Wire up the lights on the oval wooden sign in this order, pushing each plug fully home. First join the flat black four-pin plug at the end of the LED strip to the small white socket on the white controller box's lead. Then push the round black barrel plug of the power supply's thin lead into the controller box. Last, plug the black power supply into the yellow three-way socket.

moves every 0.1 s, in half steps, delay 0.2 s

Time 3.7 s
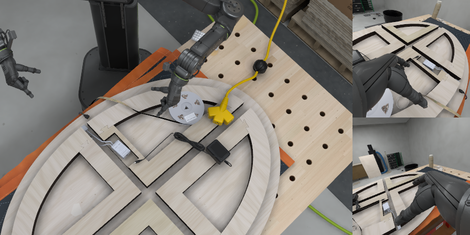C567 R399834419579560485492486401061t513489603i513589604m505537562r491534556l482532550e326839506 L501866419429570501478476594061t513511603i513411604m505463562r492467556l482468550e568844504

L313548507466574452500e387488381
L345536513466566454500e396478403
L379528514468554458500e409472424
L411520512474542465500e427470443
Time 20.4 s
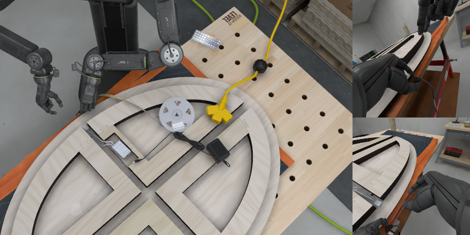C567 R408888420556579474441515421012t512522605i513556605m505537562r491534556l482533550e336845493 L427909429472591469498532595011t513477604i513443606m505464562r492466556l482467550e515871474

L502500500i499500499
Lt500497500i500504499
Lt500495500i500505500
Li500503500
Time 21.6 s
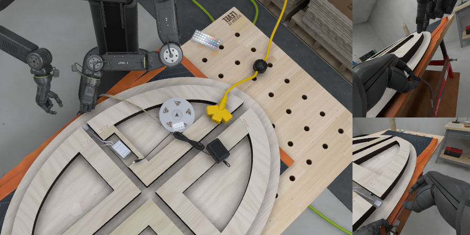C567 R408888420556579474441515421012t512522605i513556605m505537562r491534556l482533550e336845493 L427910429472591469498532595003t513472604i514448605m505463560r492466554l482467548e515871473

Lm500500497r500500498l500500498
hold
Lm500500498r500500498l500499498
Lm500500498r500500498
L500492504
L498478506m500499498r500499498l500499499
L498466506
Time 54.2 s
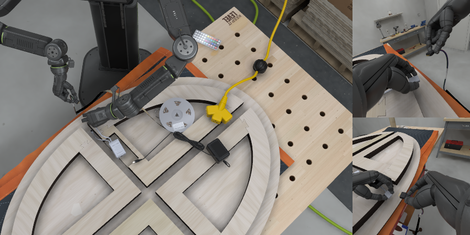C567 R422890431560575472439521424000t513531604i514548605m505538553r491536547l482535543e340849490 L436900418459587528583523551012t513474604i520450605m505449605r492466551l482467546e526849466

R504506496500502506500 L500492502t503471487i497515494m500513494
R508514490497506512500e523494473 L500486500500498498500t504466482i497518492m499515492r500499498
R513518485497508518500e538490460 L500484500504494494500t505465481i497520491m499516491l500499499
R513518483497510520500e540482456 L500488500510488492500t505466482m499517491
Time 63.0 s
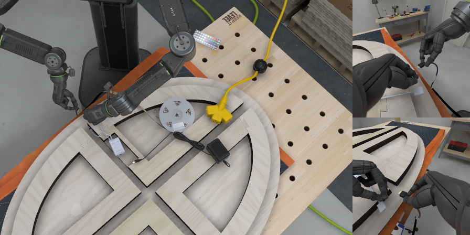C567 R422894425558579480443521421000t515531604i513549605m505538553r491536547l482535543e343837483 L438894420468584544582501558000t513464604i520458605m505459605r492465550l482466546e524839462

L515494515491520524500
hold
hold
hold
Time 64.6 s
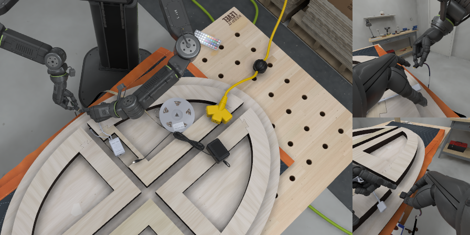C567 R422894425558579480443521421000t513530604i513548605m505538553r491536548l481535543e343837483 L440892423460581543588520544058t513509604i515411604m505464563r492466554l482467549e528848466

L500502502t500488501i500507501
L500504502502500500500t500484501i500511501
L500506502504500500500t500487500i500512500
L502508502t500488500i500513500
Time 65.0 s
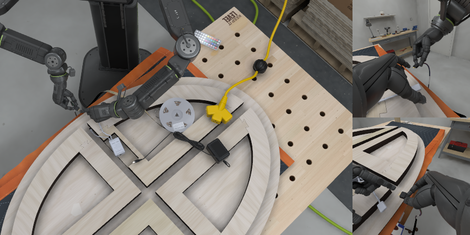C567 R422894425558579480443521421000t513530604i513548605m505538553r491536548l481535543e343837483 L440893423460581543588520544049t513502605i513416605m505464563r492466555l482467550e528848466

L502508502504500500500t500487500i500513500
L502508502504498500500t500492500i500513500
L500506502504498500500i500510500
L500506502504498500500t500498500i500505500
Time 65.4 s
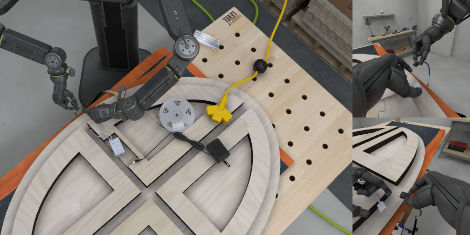C567 R422894425558579480443521421000t513530604i513548605m505538553r491536548l481535543e343837483 L441894423460580545588519544025t513486605i513433605m505464563r492466555l482467550e527849466

Rt500508497 L500508502504500500500t500498500i500503500
L500508502506500498500t500497500
L500508502t500497499i500504499m500499499
L500506504504500498500t500499500i500501500m500499500
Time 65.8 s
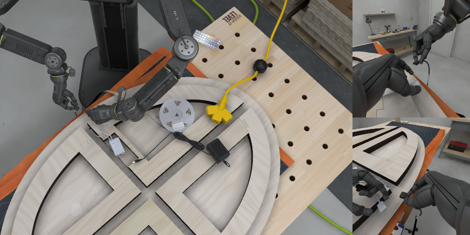C567 R422894425558579480443521421000t513530604i513548605m505538553r491536548l481535543e343837483 L440895423460579547587518546019t513483605i513440605m505464563r492466555l482467550e527850466

L502508502t500496499i500503499
L502512502502500500500t501490498i501509498m500500498r500499498l500500499e490502498
L500514502t500499500i499500500m500501500r500500501l501500500
L500514502t499503501i499496501m500500501r500500501
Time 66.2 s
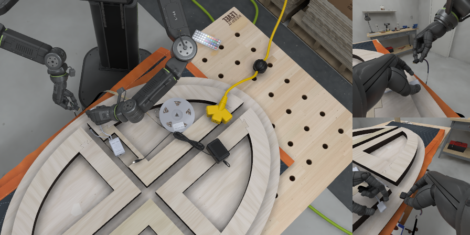C567 R422894425558579480443521421000t512530604i513548605m505538553r491536548l481535543e343837483 L440897423460578549587516546014t513480604i513443605m505463562r492466555l482467550e525851466

L500514502m500500501l500500501
L500514502
L500510504t500501500
hold
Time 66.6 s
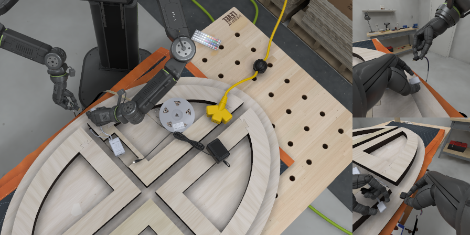C567 R422894425558579480443521421000t512530604i513548605m505538553r491536548l481535543e343837483 L440899423460577549587516546014t513480604i513441605m505463563r492466556l482467550e524852466

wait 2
Lt500498500i500502500
Lt500496500i500504500
L502500502t500498500i500503500
Lt500495499i500505499r500500499l500500499
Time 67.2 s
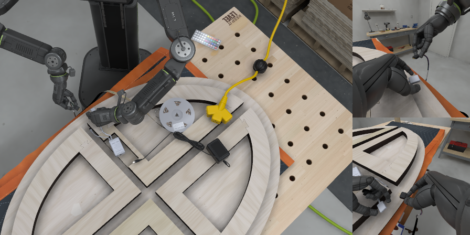C567 R422894425558579480443521421000t512530604i513548605m505538553r491536548l481535543e343837483 L440901423460577549587516546015t513480604i513441605m505463562r492466556l482467550e524853466

Lt500499500i500501500r499500500l501500500
Lt500497499i500503499r500500499
Lt501491498i502509498m500500498r500500498l500500499
Lt500500501i500501500m500499500r501500500l500500501
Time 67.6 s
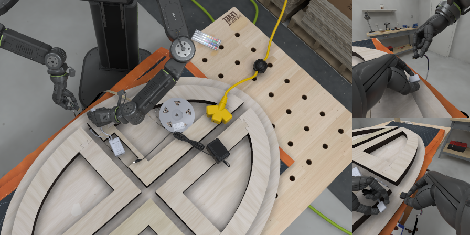C567 R422894425558579480443521421000t512530604i513548605m505538553r491536548l481535543e343837483 L441901423460577549587516546009t513476604i513445605m505464562r492466555l482467550e524853466

Lt501495499i501505499m500500499r500500499l500500499
Lt501489496i501511496m500500497r500500498l501500498
Lt501489496i501510497m500500497
Lt500492498i501508498m500500497r500500498l501500498
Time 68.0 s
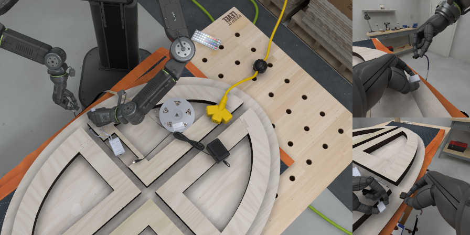C567 R422894425558579480443521421000t512530604i513548605m505538553r491536548l481535543e343837483 L441901423460577549587516546007t513475604i513447605m505463561r492466555l482467550e524853466

Lt500493499i501507499m500500497r500500498l500500498
Lt500494499i501506499r500500498
Lt500496499i500504499m500500497r500500498l500500498
Lt500497499i500503499r500499498l500499498
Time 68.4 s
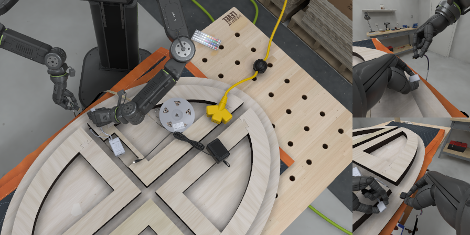C567 R422894425558579480443521421000t512530604i513548605m505538553r491536548l481535543e343837483 L441901423460577549587516546005t513473604i513448605m505463558r492466552l483467547e524853466

Lt500499499i500502499r500499499l500499499
Lt501495499i501505499m500500502r500499500l500499500
Lt501489497i502511497m500500501
Lt502484495i503515495m500499500r499499499l500499499
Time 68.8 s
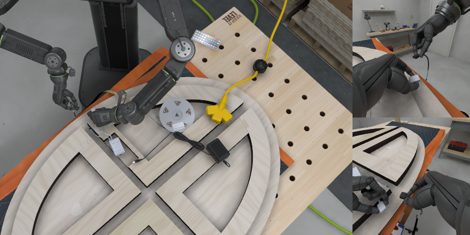C567 R422894425558579480443521421000t512530604i513548605m505538553r491536548l481535543e343837483 L441901423460577549587516546006t513474604i513447605m505463555r492466549l482466545e524853466

Li502515494m500499498
Lt501483495i502516494r500499498l500499498
Lm500500498
Lt502483494
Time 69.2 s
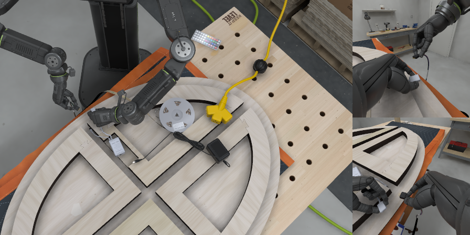C567 R422894425558579480443521421000t512530604i513548605m505538553r491536548l481535543e343837483 L441901423460577549587516546005t513473604i513449605m506462555r491465549l482465544e524853466

Lr500499499
hold
hold
Rt501509497 L500492502t502482493i504519492
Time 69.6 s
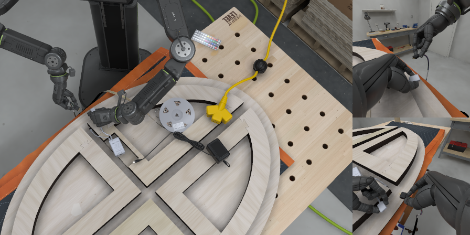C567 R422894425558579480443521421000t512530604i513548605m505538554r491536548l481535543e343837483 L441901423460577549587516546004t513472604i513448605m506462553r492464547l482465543e524853466

Rt502510497i502491497r500500499 L498486502t502481492i504520491
Rm500500499l501500499 L498484500502494498500t502480492i502521491
Ri502490497 L498488500504490496500
Rt501510497 L498490498508482492500
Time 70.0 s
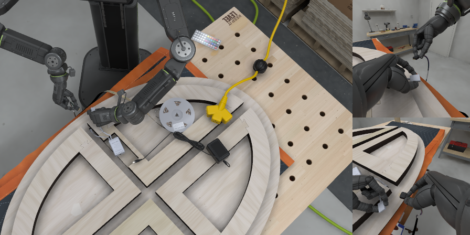C567 R422894425558579480443521421000t512530604i513548605m505538554r491536548l481535543e343837483 L440900423460577549587516546003t512472604i519449605m506462553r492464547l482465543e524852466

R502498504 L496492496512476491500
R508502506498502506500 L496494494515472489500
R514504511497506512500 L494494494515470487500
R519506513497508516500 L494494494513470487500
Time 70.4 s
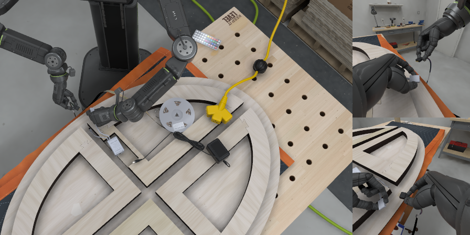C567 R422894425558579480443521421000t513530604i514548606m505538553r491536547l482535543e343837483 L440899422459577549583511554003t509472604i518449605m506462553r492464547l482465543e526850466

R519504513497508516500e538494468 L494494494513472487500e498462490
R520504507497506512500e533486472 L494494492515472487500
R518502503e529482475 L494494492515470487500
R514502497e523482481 L494494494513472489500
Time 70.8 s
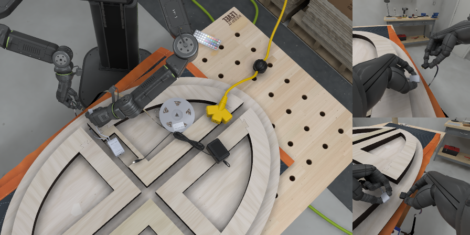C567 R424895427550583476438515423000t512530604i514548606m505538553r491536547l482535543e347838480 L439898420456576548572498569003t509471604i518449605m506462553r492464547l482465543e527845465

R514500495e519486485 L494494494511476488500
Re517490489 L496494498506484492500
L498496500
hold
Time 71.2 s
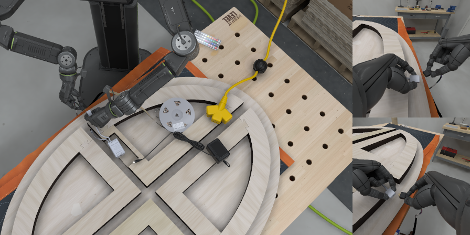C567 R427895426548584475437514424000t512530604i514548606m505538553r491536547l482535543e351835476 L437897419454575547560488579003t509471604i518449605m506462553r492464547l482465543e526838463

hold
hold
R494500496498502502500t503509497r500501500 L496498496
R490500492 L490498492t505482493i498518492
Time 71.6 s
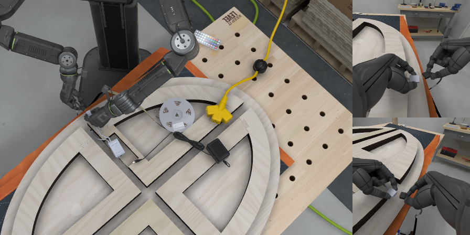C567 R427895426548584475437514424000t512530604i514548606m505538553r491536547l482535543e352834476 L437897419453575546558486580003t509471603i518449605m506462553r492464547l482465543e526836463

R487500487498502502500i501491497 L485498487498502502500t505483494i498517493
R485498485498502502500 L483500485i500518493
R483498485498502502500t501508498 L483500483498504502500
R485498485496502502500 L485498483498502502500t505482494i503518493
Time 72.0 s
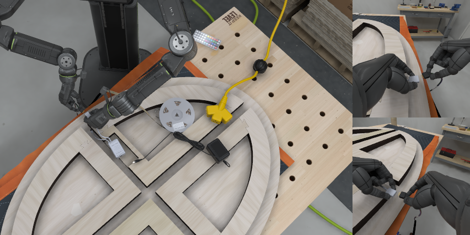C567 R426896425547584474436513424000t514530604i514548606m505538553r491536547l482535543e352834476 L436897417453575546558487580004t509472604i513449605m506463553r492464547l482465543e524837462

R485498485 L485498485496502502500
R487498485498504502500 L487498485496502502500
R490498492 L490498492
hold
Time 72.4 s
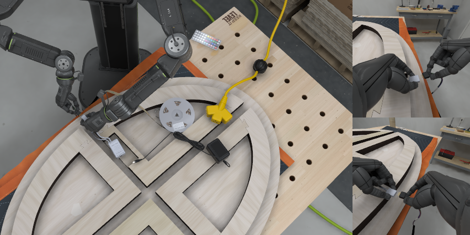C567 R423896421546584472435511425000t514530605i514548606m505538553r491536547l482535543e351834476 L433897413453575546560489579004t511473604i513449605m506463553r492464547l482465543e520839461

L498498500
R500498502
hold
hold
hold
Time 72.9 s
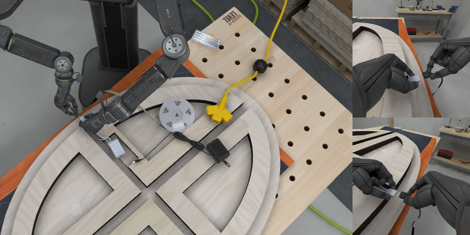C567 R422895420545584471434510426000t514530605i514548606m505538553r491536547l482535543e351834476 L432897412453576546561489579004t511473604i513449605m506463553r492464547l482465543e518840461

L502498502
hold
L502498500
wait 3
R504500502496500504500e510494492
R506500502494502510500e521486485
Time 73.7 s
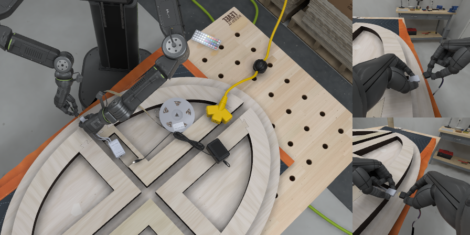C567 R422895420545584471434510426000t514530605i514548606m505538553r491536547l482535543e351833476 L432897412453576546560490579004t511473604i513449605m506463553r492464547l482465543e518840461

R510500502493504514500
R510500502493504516500e535484478
R510500500491504516500e537486478
R508500500491504514500e535484480
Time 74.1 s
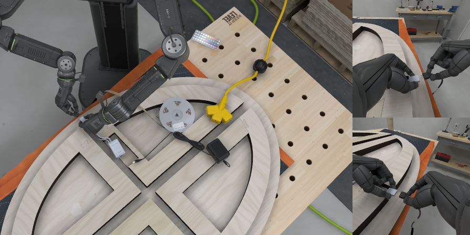C567 R423896420541586468433505426000t514530605i514548606m505538553r491536547l482535543e353832475 L432897412453576546560490579004t511473604i513449605m506463553r492464547l482465543e518840461

R506498502494504510500t500509497i501492497m500500501l500500501
R504498502498502506500
R500498502
hold
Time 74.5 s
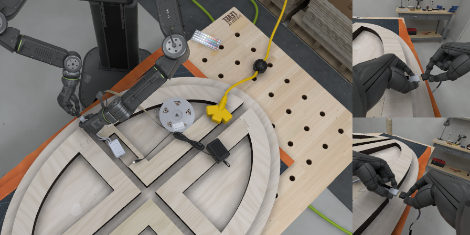C567 R424896420534587464431497428000t513530605i514548606m505538553r491536547l482535543e359829472 L432897412453576546561490579004t511473604i513449605m506463553r492464547l482465543e518841461

R500498502
hold
R502498502500502500500
R502498502500504500500e510490494
R504500500500506500500e518488491
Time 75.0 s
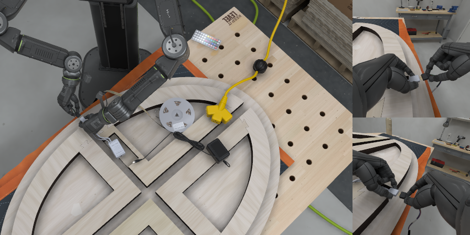C567 R424896420533587464431496428000t513530604i514548606m505538553r491536547l482535543e359829471 L432897412453576546561490579004t511473604i513449605m506463553r492464547l482465543e518841461

R504500498e518486491
R504500498e516486491
R504500498e518484493
R506498498e516480493
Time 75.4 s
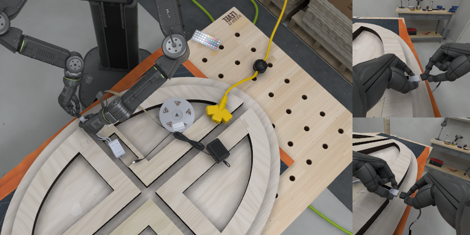C567 R424896419532587463429496430000t513530604i514548605m505538553r491536547l482535543e361827470 L432897412453576546560490579004t511473604i513449605m506463553r492464547l482465543e518840461

R504498498e518482493
R504498498e514484495
hold
L500498504
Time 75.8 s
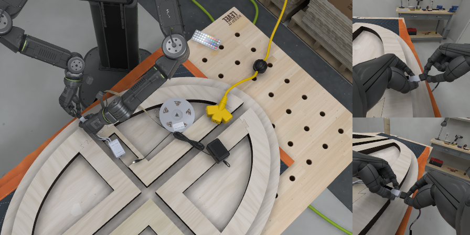C567 R425896419532587463429496430000t513530604i514548605m505538553r491536547l482535543e364824469 L432897412453576546560490579004t511473604i513449605m506463553r492464547l482465543e518840461

Rt502510497i501490496
Rt502511496i501488495
Rt503513496i502487495m500500499
Rt504516494i503485494l500500499
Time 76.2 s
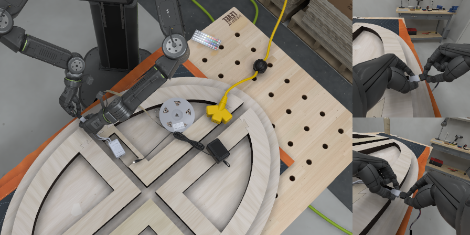C567 R425896418532587463429496430000t512530604i514548605m505538553r491536547l482535543e365823469 L432897412453576546560490579004t511473604i513449605m506463553r492464547l482465543e518840461

R502498500t504518493i503483493 L500498504
Re510492496 L498498506
R504500498e516484495
Re516480495 L496498508
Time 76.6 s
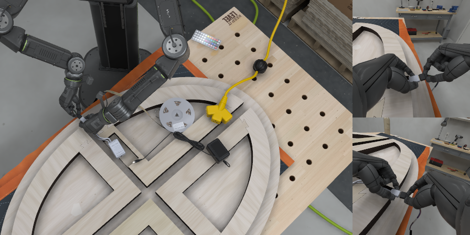C567 R425896418532587463429496430000t513531604i516548605m505538553r491536547l481535543e365823469 L432897412453576546560490579004t511473604i513449605m506463553r492464547l482465543e518840461

R506500498
hold
Rt506517493i500483492 L494498508
hold
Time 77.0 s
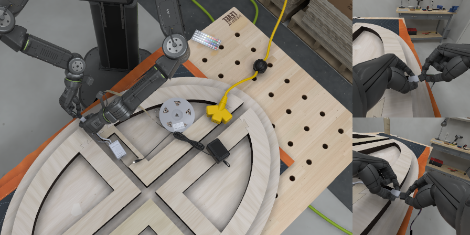C567 R425896418532587463429496430000t511531604i517547605m505538553r491537547l481535542e367820468 L432897412453576545560490579004t510473604i513449605m506463553r492464547l482465543e518840461

hold
R504498500t509518493i503484493
hold
hold
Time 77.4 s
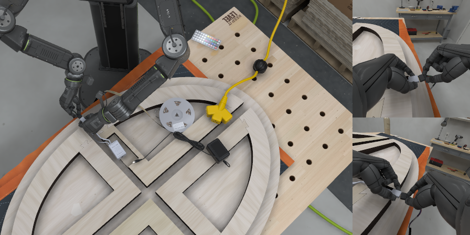C567 R425896418532587463429496430000t510531604i513547605m505538552r491537547l481535542e367820468 L432897412453576545560490579004t509472604i513449605m506463553r492464547l482465543e518840461

hold
hold
hold
hold
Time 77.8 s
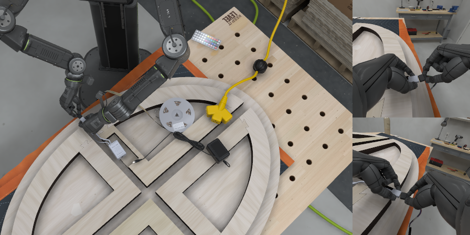C567 R425896418532587463429496430000t511530604i514547605m505538552r491537547l481535542e367820468 L432897412453576545560490579004t509472604i513449605m506463553r492464547l482465543e518840461

hold
hold
hold
hold
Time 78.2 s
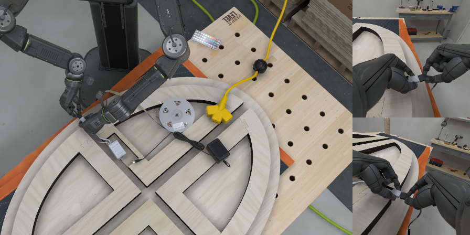C567 R425896418532587463429496430000t511530604i514547605m505538552r491537547l481535542e367820468 L432897412453576545560490579004t509472604i513449605m506463553r492464547l482465543e518840461

hold
hold
hold
hold
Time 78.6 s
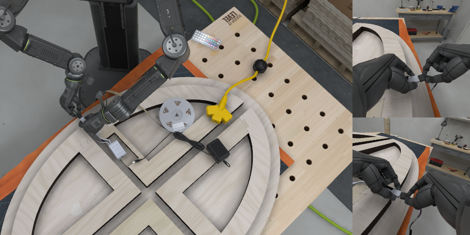C567 R425896418532587463429496430000t511530604i514547605m505538552r491537547l481535542e367820468 L432897412453576545560490579004t509472604i513449605m506463553r492464547l482465543e518840461

Lt507482494
hold
hold
Rt509518493i503485494
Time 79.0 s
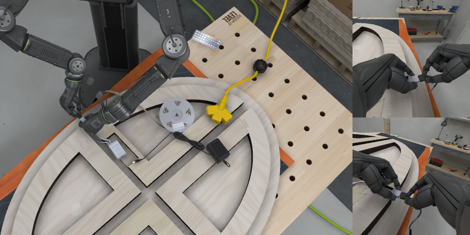C567 R425896418532587463429496430000t511530604i514547605m505538552r491537547l481535542e367820468 L432897412453576545560490579004t509472604i513449605m506463553r492464547l482465543e518840461

hold
hold
Ri500483492
hold
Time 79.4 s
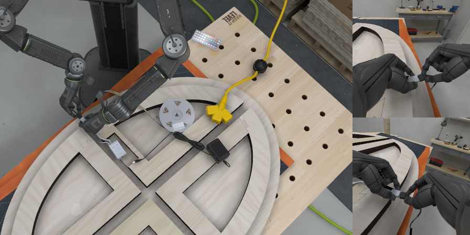C567 R425896418532587463429496430000t513531604i517548605m505538552r491537547l481535542e367820468 L432897412453576545560490579004t510472604i513449605m506463553r492464547l482465543e518840461

hold
hold
R504500500 L496498508
L498500506
R502500502
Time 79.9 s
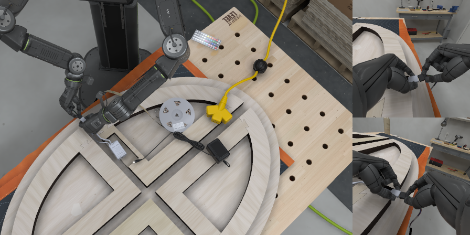C567 R425896418532587463429496430000t513531604i517547605m505538552r491537547l481535542e367820468 L432897412453576545560490579004t510472604i513449605m506463553r492464547l482465543e518840461

L498500506
R500498502 L498498506
R500498502 L498498504
hold
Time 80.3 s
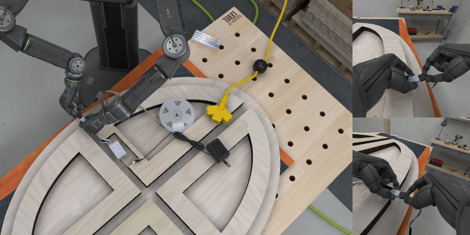C567 R425896418532587463429496430000t514531604i517547605m505538552r491537547l481535542e367820468 L432897412453576545560490579004t510472604i513449605m506463553r492464547l482465543e518840461

hold
hold
hold
R502500502496502498500 L498500506504500504500
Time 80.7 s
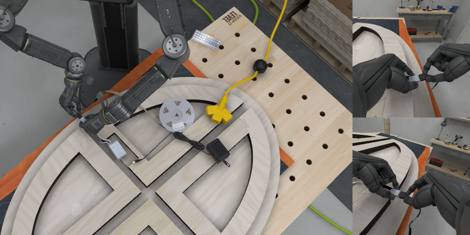C567 R425896418532587463429496430000t515531604i517547605m505538552r491537547l481535542e366820468 L432897412453576546560490579004t511473604i513449605m506463553r492464547l482465543e518840461

R502502502494504496500 L500500504506500508500
R500502502492506494500 L500502504508502510500
R500502502492506494500 L500502506508502510500
R502500500494504494500
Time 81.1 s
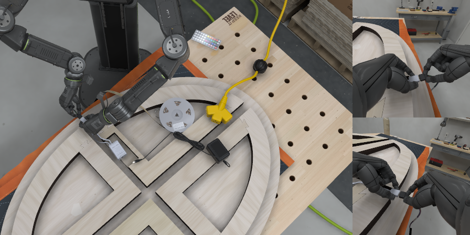C567 R425896418532587462428496430000t515531604i517547605m505538552r491537547l481535542e366820468 L432897412452574547560490579004t511473604i513449605m506463553r492464547l482465543e518841461

R504500500 L496500508504500504500t503482493
R506500498 L494500508
L492498510
R506502496
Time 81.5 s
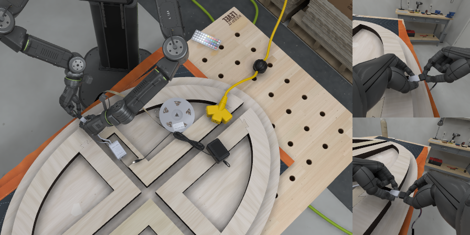C567 R425896418534584458426496432000t515531604i517547605m505538552r491537547l481535542e366822468 L432897412449571549561490578004t511472604i513449605m506463553r492464547l482465543e518844462

R508500496 L491498512
R508500496 L491498512
R508500496 L491498514
hold
